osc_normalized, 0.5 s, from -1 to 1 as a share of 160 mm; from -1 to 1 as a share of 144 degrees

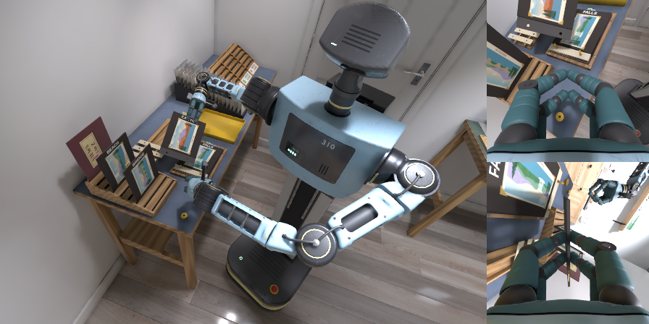R 89 -556 968, 80 50 -33, 6 47 88, 0, tips 19 -6 128, 19 7 130, -19 7 130, -19 -6 129. L 292 -294 939, -36 -66 -66, -75 63 -23, 0, tips 19 5 130, 19 -8 130, -19 -6 130, -19 7 130. Base. Camera 638 140 1667, -56 -39 -73, -66 74 11

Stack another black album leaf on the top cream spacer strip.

[-0.216, 0.316, -0.292, 0.126, -0.007, -0.072, 1.00, 0.000, -0.005, 0.009, 0.000, 0.000, 0.000, 0.000, 0.000, 0.000, 0.000, 0.000, 0.000, -0.002, 0.001, 0.001, 0.000, 0.000, 0.000, 1.00, 0.000, 0.000, 0.000, 0.000, 0.000, 0.000, 0.000, 0.000, 0.000, 0.000, 0.000, 0.000, 0.000, 0.000, 0.000]
